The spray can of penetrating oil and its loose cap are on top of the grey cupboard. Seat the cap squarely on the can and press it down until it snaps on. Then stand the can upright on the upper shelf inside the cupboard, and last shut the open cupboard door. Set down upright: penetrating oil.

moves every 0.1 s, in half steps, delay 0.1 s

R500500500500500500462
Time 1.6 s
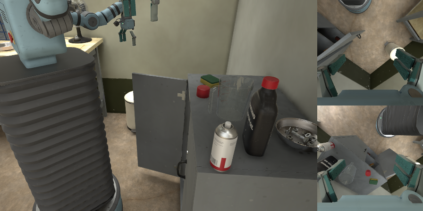C530 R483525431500600500438500578120e442471387 L450585591500600500438500578120e405546555

R504506499502500498500
R510516499505502497500
R522536499509504493500
R535556499514504488500
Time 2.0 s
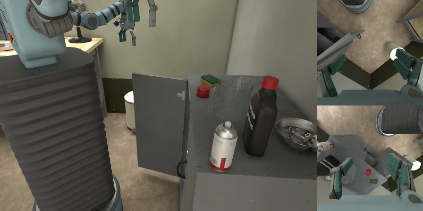C530 R484527430502600502439499579083e443472385 L450585591500600500438500578120e405545555

R548574503518506485500
R558584506518506485500
R562586515516508484500
R565584526514508484500
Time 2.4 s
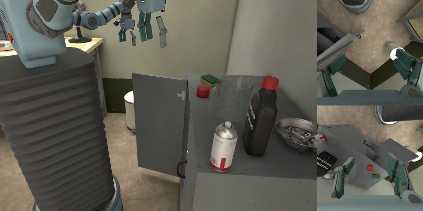C530 R495543431511598515441494581082e455494374 L450584591500600500438500578120e405545555

R566578532513508484500e571686523
R567574540511510481500e564682548
R569572551509512481500e551658568
R567570552506514485500
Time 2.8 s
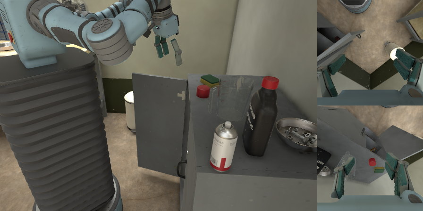C530 R509560439523594524446492584082e469530377 L450585591500600500438500578120e405546555

R568566559506514485500
R564564562504514484500
R561562564502514486500
R561558568500514488500
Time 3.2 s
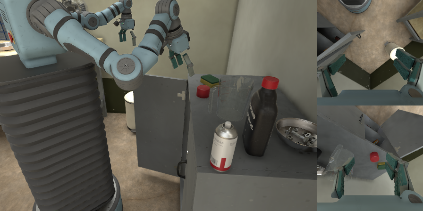C530 R523574451533591526453492588082e474556396 L450585591500600500438500578120e405546555

R562560572498516488500
R559558569496516487500
R557554567496514487500
R553548562496512487500
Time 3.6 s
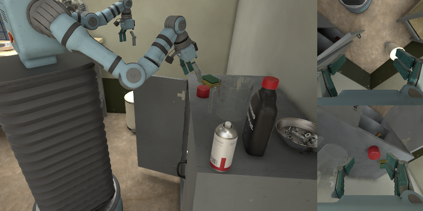C530 R536586466540589521462496592082e474570421 L450585591500600500438500578120e405546555

R541536549496510489500
R526522530497508492500
R512512516
R505504507501502494500
